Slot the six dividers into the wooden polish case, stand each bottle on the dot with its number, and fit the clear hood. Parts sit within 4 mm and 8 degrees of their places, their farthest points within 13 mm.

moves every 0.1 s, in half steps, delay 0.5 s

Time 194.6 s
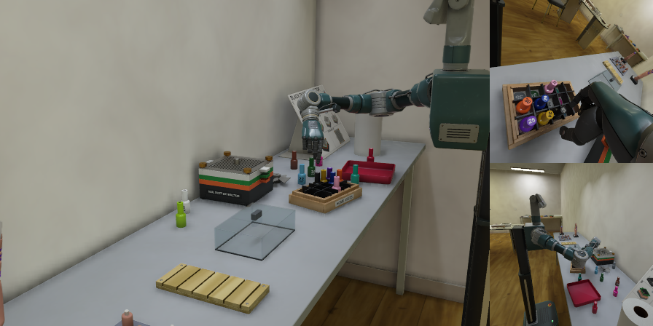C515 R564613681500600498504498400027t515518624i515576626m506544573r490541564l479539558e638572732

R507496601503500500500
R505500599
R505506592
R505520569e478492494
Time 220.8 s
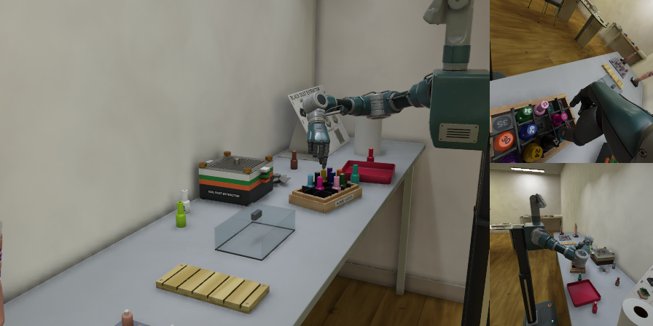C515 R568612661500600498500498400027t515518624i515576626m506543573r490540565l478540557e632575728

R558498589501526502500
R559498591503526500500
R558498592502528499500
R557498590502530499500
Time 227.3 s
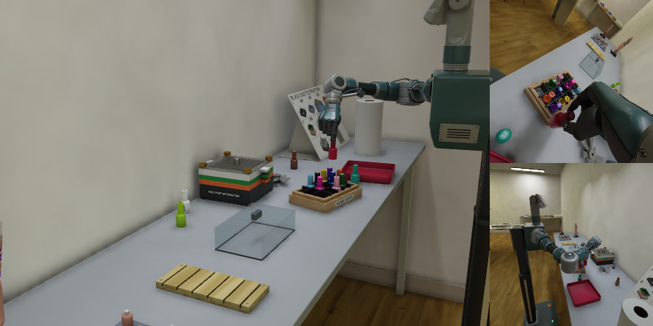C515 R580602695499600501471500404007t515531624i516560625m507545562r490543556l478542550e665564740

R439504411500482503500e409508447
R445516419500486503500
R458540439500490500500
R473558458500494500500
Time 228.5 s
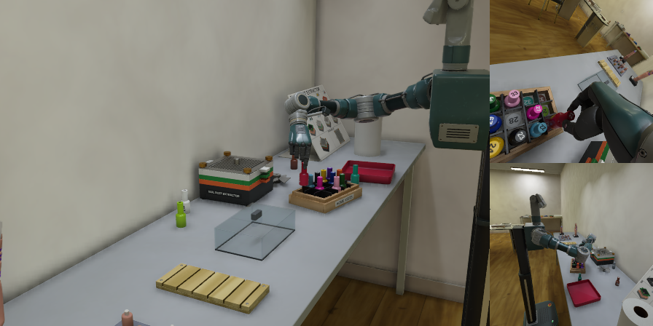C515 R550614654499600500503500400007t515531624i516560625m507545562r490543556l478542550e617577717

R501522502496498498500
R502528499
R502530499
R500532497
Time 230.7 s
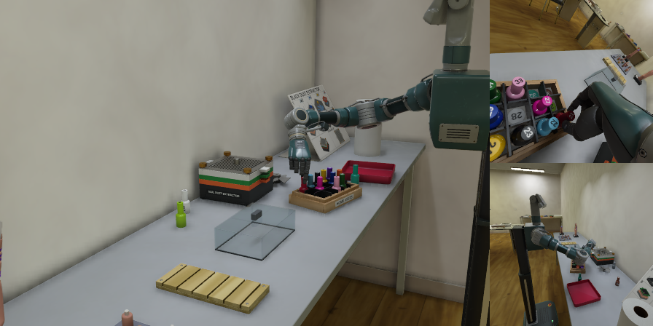C515 R550626654500600498504498400009t515529624i515561625m507545562r490543556l478542550e619582716

R507446502i500506500m499499507l500499506
R517440512m499500506
R531446524m500501504r500500502l501500504
R550462542r500500502
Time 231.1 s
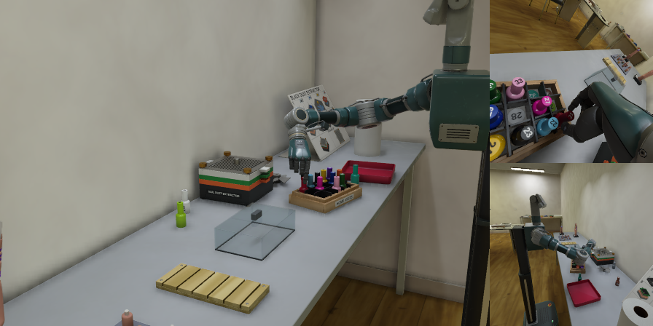C515 R550625655500600498504498400020t515522624i515570625m507544565r490541559l479540552e618581716

R565478559r500500502l500500501e565484549
R575492566502500499500
R578496566
R578498566
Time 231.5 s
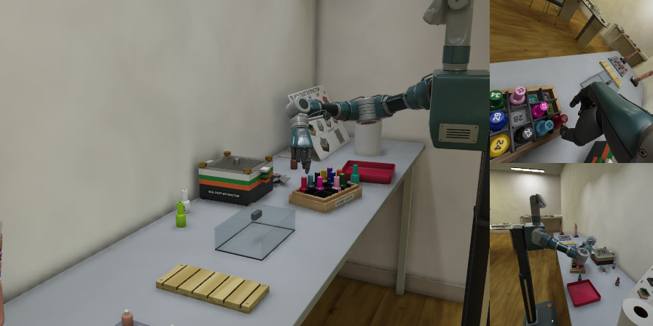C515 R554614657500600498504498400027t515518624i515576625m506543573r490541564l479539558e621577720

R578498569502500499500
R578498569
R577498567502500499500
R577498567
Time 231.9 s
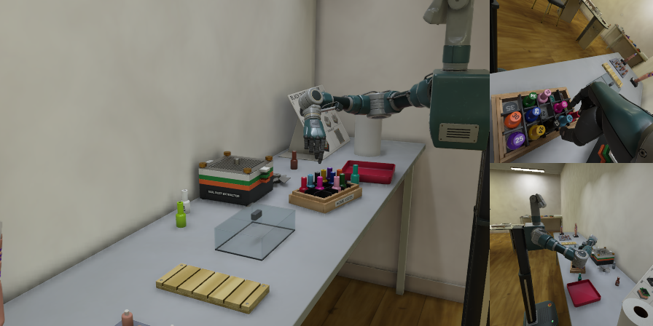C515 R567611670500600499504499400027t515518624i515576625m507544574r490541565l478539559e632575728

R577500567502500499500
R576502566
R569510560
R552526545
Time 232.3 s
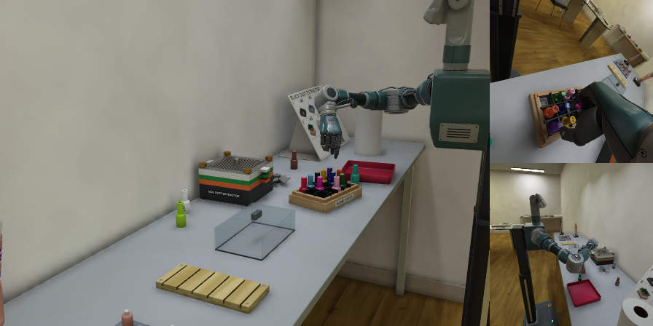C515 R585611687500600499504499400027t515518624i515576625m507544574r490541565l478539559e657570738

R536542530
R519544515
R509536506503500500500
R504520499
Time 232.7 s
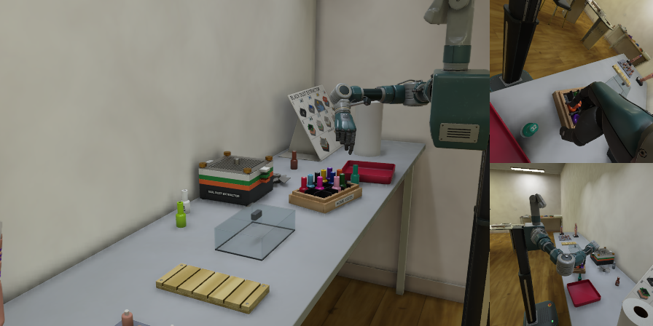C515 R599611700500600500504500400027t515518624i515576625m507544574r490541565l478539559e671565740

hold
hold
hold
R503514500t500503500i500497500
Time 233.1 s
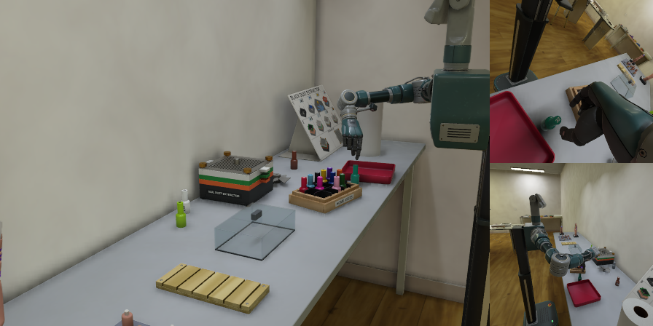C515 R606619706500600500504500400027t515518624i515576625m507544574r490541565l478539559e680562740

R504530499t500505500i500495500
R504538499i500495500e497504500
R503534498t500504500i500495500e496500501
R502526496t500504500i500494500e497504500
R500518497500500500500i500494500
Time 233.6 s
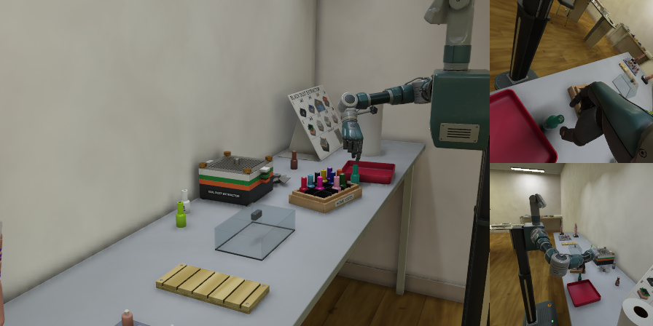C515 R606621706500600500504500400027t515518624i515576625m507544574r490541565l478539559e681562740

R500510497t500504500i500494500
Rt500504500i500494500
Rt500504500i500494500
Rt500504500i501494500
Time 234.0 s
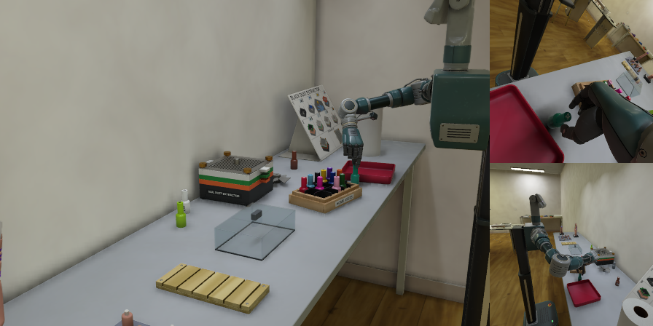C515 R606629706500600500504500400019t515523624i515570626m507544574r490541565l478539559e680563740

Rt500504500i501494500
Rt500502500i500496499
Rt501508498i501492497m500500498r500500499l501500499
R503498498t501513496i502487495m500500497r500500497l501500497
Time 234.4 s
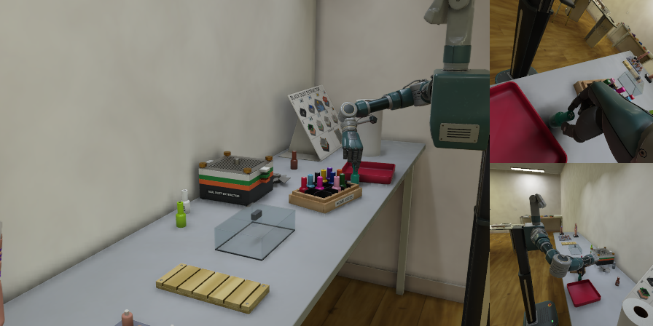C515 R606631706500600500504500400011t515527624i515563626m507544574r490541565l478539559e680564739

R502484496t501515495i502487495
R499464496t501516495i502485495m500500497r500500497
R494438489m500500497r500500497l501500497
R490422480t502515496m500500497
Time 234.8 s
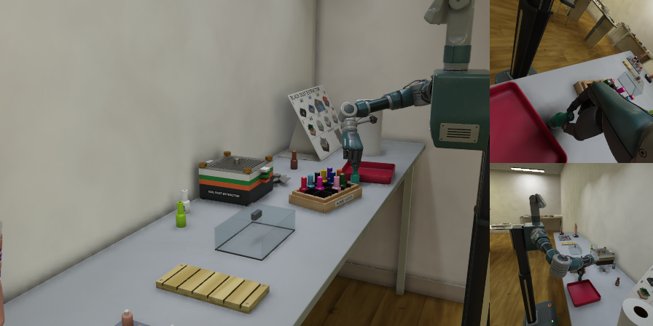C515 R606631706500600500504500400008t515528625i516559626m507544574r490541565l478539559e680564739

R480420460m500500497r500500497
R468426442m500500497r500500497l500500498
R458436426
R452448418m500500497r499501498l500501498e432516500
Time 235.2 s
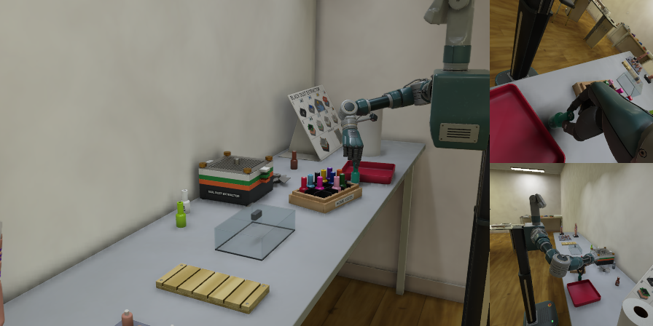C515 R606627706500600500504500400006t515530624i516559625m507544571r490541562l479539557e680563740

R450460415e425514497
R450468412498500501500
R449478408m500501498r500501499l500501499
R448488406
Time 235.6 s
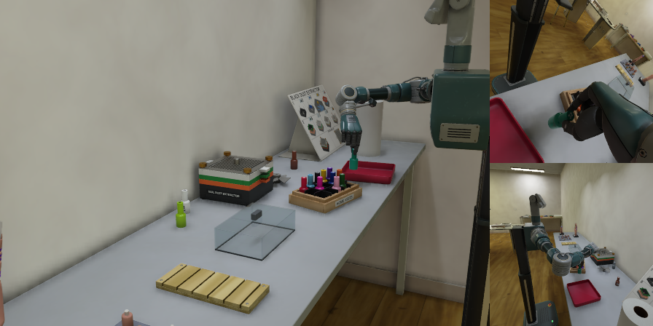C515 R602611699500600501504501400007t515530624i516559626m507544567r491540559l479539554e676562740

R447496407
R448500409r500501499l500501499
R450510412
R455522418
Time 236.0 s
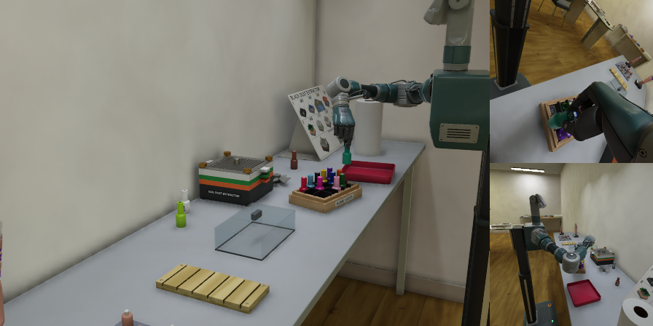C515 R592602682500600501504501400007t515530624i516559626m507544564r490541557l479540552e660566739

R465540438e453520468
R478554459e476522478
R490550477
R496538488
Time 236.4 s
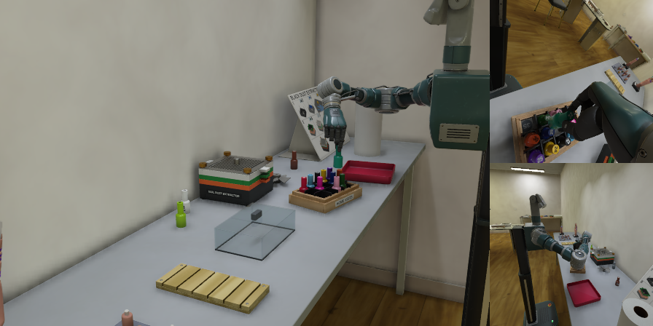C515 R580601663500600500504500400007t515530624i516559626m507545563r490542556l478541551e640571733

R501520494
hold
hold
hold
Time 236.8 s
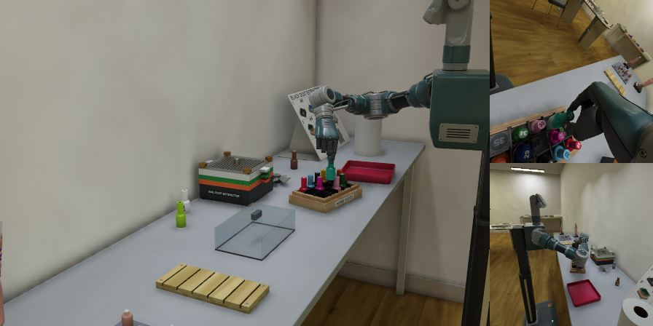C515 R572609649500600500504500400007t515530624i516559626m507545563r490542556l478542551e628576726

R500506497499500498500
R500514497496500498500
R500524497
R500528497
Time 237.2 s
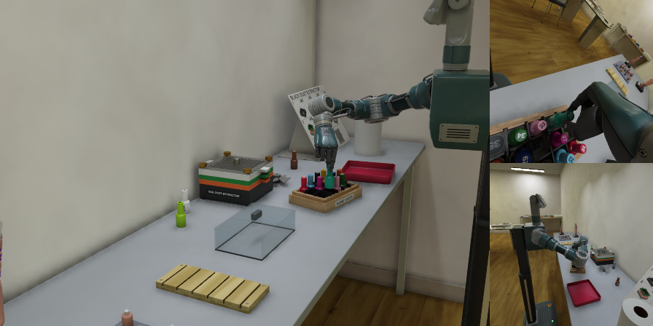C515 R572614648500600500504500400007t515530624i516559626m507545563r490542556l478542551e628578725

R502532496
R502532496
R502530496
R502526499
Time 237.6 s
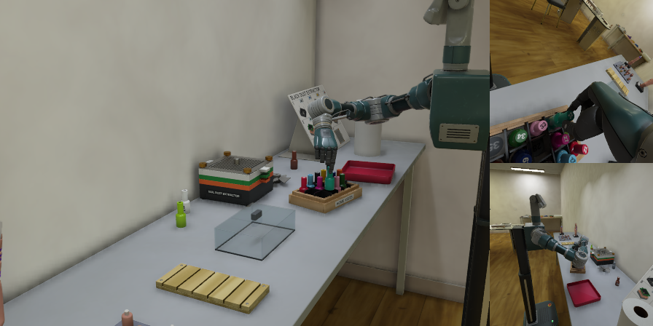C515 R572617648500600498504498400007t515530624i516559626m507545563r490542556l478542551e629580725

R502520499
R502514499
hold
hold
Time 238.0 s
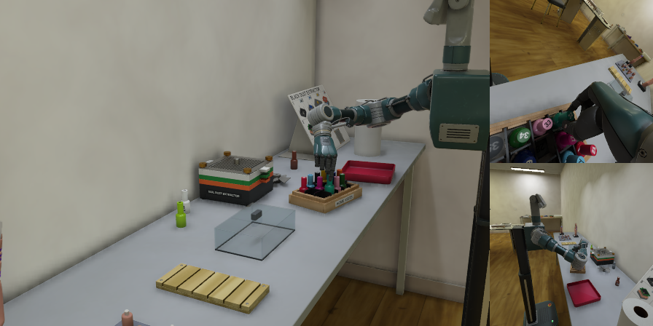C515 R572623648500600498504498400007t515530624i516559626m507545563r490542556l478542551e630583724

Rt502511497i502489496
R500500497t501504499i501496499
Rt500499500i500501500
Rt500499500i500501500
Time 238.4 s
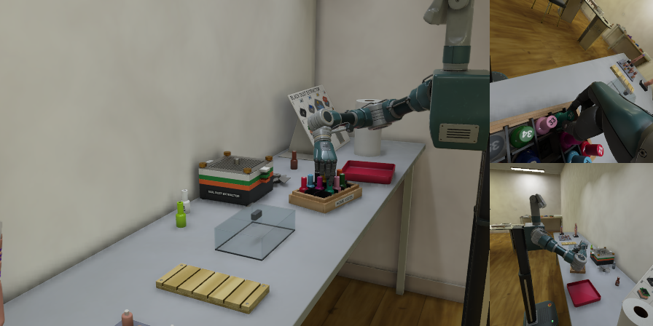C515 R572626648500600498504498400007t515530624i516559626m507545563r490542556l478542551e631584723

Rt500498500i500502500
R502498496t500498500i500502500
R502492496t500494500i499507500m500500502r500499502l500499501
R502484499t500490500i499513499m500501504r500497503l501497503
R501464502t500490500i499513499m499499506r500498506l500499504
R499444506t500494500m500497506l500499503
R496436521500504500500t500499500i500504500m499498507r500500503l500500505e499466516
R492440539500508500500r500500502
R491458567500516500500r500500502l501500504
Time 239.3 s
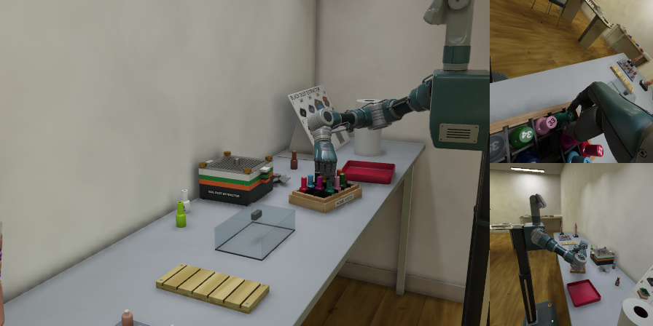C515 R572626648500600498504498400015t515525624i515565626m507545564r490542557l478541551e630584724

R487478588500522500500r500500502
R484492601502528499500m500500501r500500502
R483496603502532499500r500500502
R482498602502534499500
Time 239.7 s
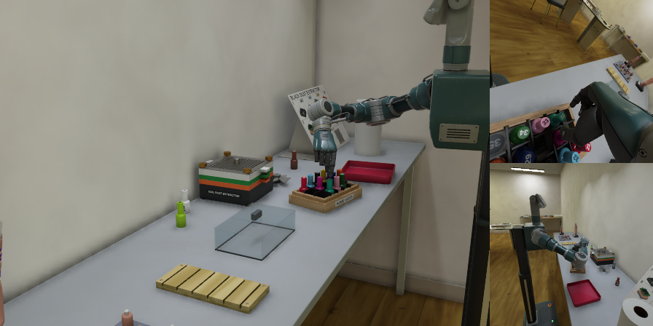C515 R571614651500600498502498400027t515517624i515576625m506543572r490540562l478539556e631578727

R484498601501536502500e546480520
R484498598501538502500e542478518
R485498595503538500500
R485498592502536499500
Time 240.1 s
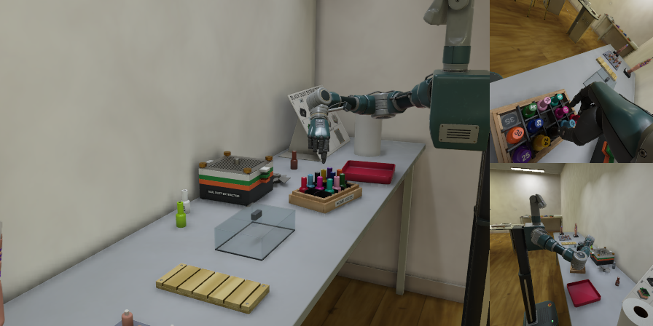C515 R567610671500600498485498401027t515518624i515576625m506543574r490540565l479539559e641574733

R484498591502536499500
R485498589503538500500
R487498591503538500500
R487498591501536502500
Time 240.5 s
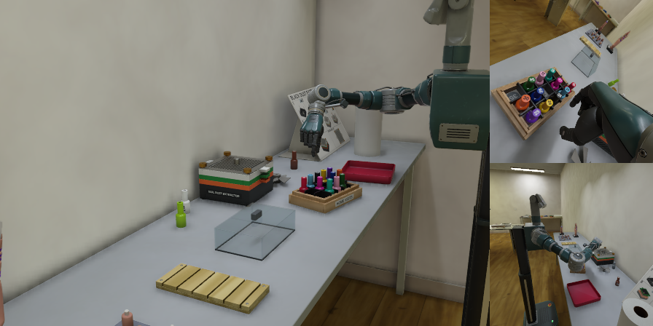C515 R564610690500600498462498407027t515518624i515576625m506543574r490540566l479539559e648571736

R485498592501536502500
R483498596502538499500
R483496599502538499500e488488501
R482496602503534500500
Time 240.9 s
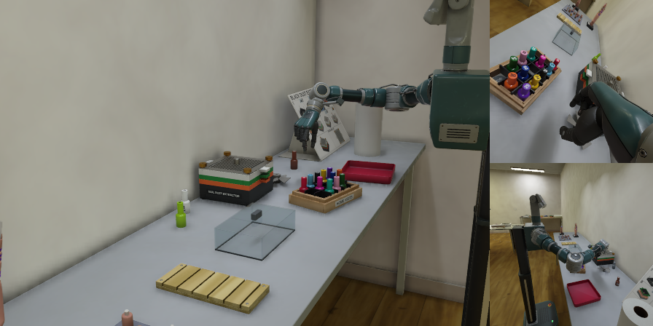C515 R560610710500600499438499421027t515518624i515576625m506543574r490540566l479539559e654569738

R485498602503532500500
R484504598503528500500
R485514592503524500500
R488532570501516502500
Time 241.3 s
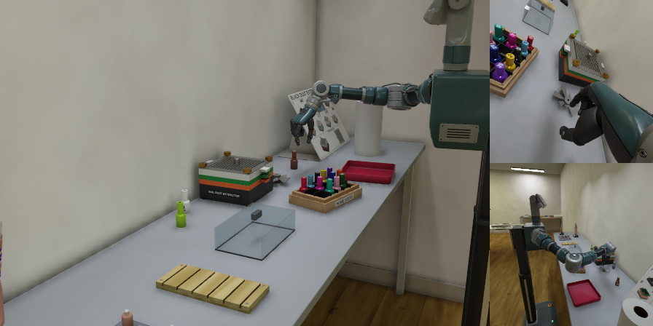C515 R556610733500600499417500444027t515518624i515576625m506543574r490540566l479539559e655567738

R494548545500510500500
R499548521
R500538507503502500500
R502520499
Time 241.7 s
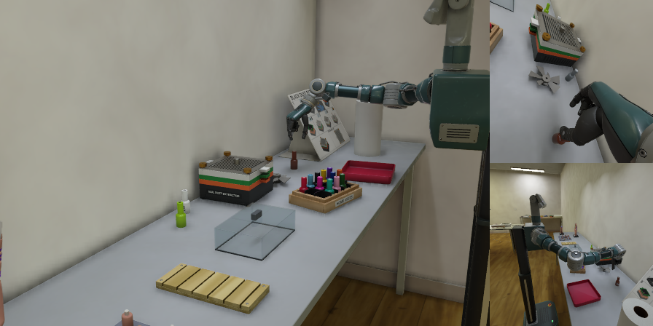C515 R552610756500600499407500464027t515518624i515576625m506543574r490540566l479539559e649566737

hold
hold
hold
hold
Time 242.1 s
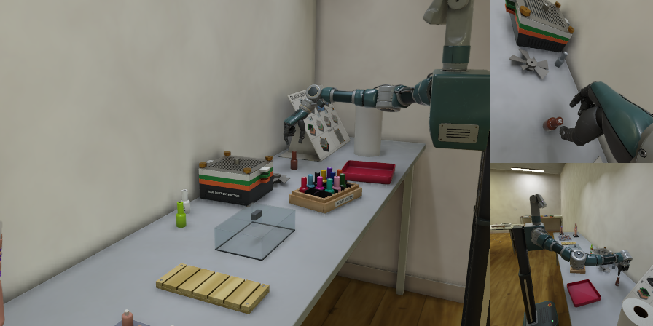C515 R550619765500600499405500470027t515518624i515576625m506543574r490540566l479539559e644569735

hold
hold
R502496496
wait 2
R502498496
R502506496t500505500i500495500
R504520495
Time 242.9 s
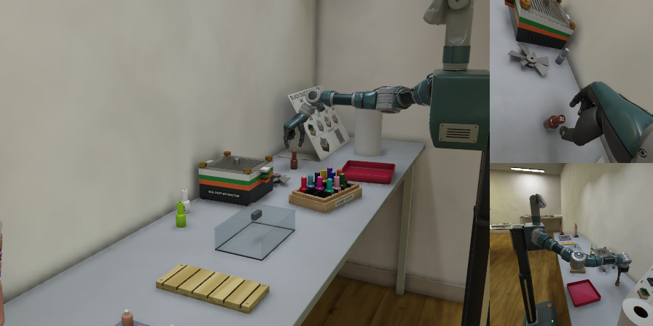C515 R550621765500600500405500470027t515518624i515576625m506543574r490540566l479539559e644570735

R504530495t500505500
R502534496t500504500i500496500
R500530497t500504500i500496500
R502524496t500504500i500496500
R502512496t500504500i500496500
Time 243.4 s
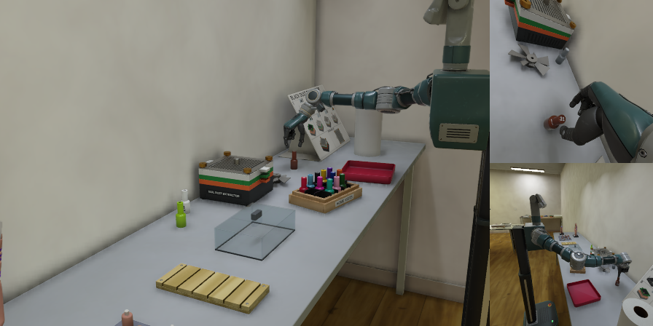C515 R550622765500600500405500470023t515520624i515574625m506543574r490540566l479539559e644570735

Rt500504500i500496500
Rt500504500i500495500
Rt500504500i500495500
Rt500504500i500495500
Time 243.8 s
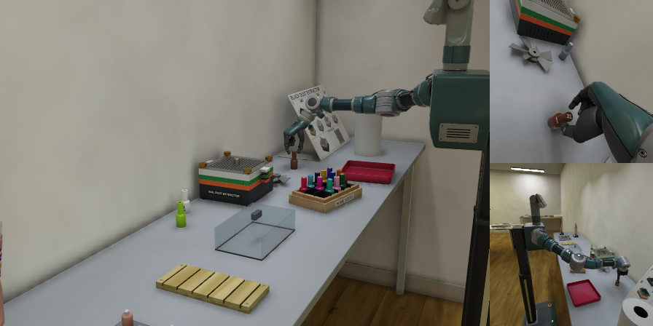C515 R550630765500600500405500470015t515526624i515569625m506543574r490540566l479539559e643574733

Rt500504500i500495500
Rt500502499i500497499
Rt501508497i501492497m500500498r500501499l500500499
R502488496t501513495i502487495m500500497r500500497l500500497
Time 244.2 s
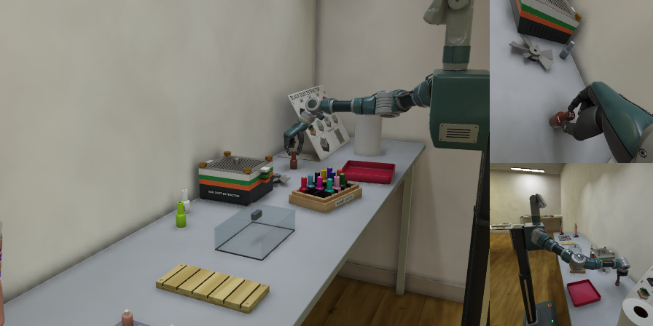C515 R550631765500600500405500470008t515530624i516564625m506543574r490540566l479539559e643574733

R502470496t501514496e501482504
R504442489t501514496i502488496m500500497r500500497
R504416479500498500500m500500497r500500497l501501498
R506410458500492500500m500500497l501501498
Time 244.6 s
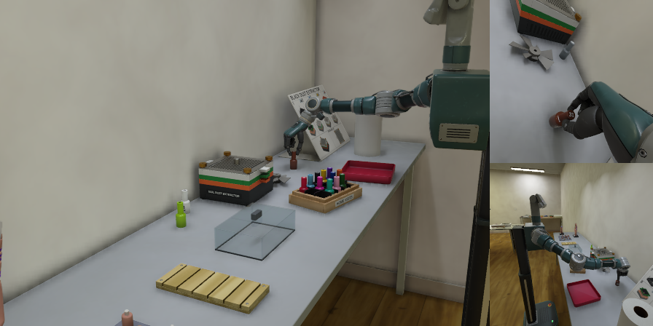C515 R550631765500600500405500470006t515531624i515562625m506543574r490540565l479539559e643574733

R508418431500488500500m500500497r500500497l501501498
R511438409500482500500m500500497l500500498
R512458395500474500500m500500497r500501497l500500498
R514474386500470500500e516494505
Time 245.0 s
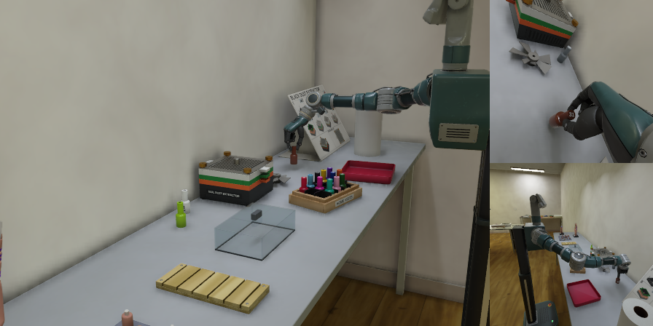C515 R551620763500600500405500470005t515532624i516561625m506543570r490540562l479540556e646569736

R513484382499466498500m500500497l500501498e507496502
R514490383499464498500
R512492385497462500500m500501498r499501499
R512494387498460501500
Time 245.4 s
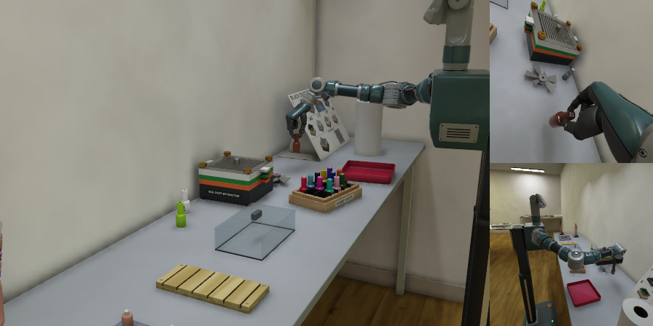C515 R553607746500600501410500457005t515532624i516561625m506544567r490540559l479540553e653566738

R513492389498460501500
R512492390500460500500t502513496m500501499r500501499
R513492392500460500500e467508490
R513492392500460500500e464502490
